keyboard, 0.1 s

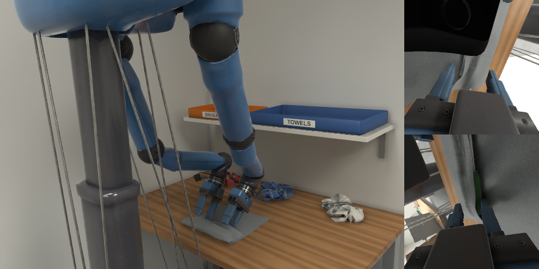R 65 589 1209, -51 68 -52, 48 73 48, 35. L -26 588 1294, -39 83 -40, -58 -56 -59, 60. Camera 623, -1 20 98, 100 5 0

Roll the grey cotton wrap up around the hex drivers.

R> x3
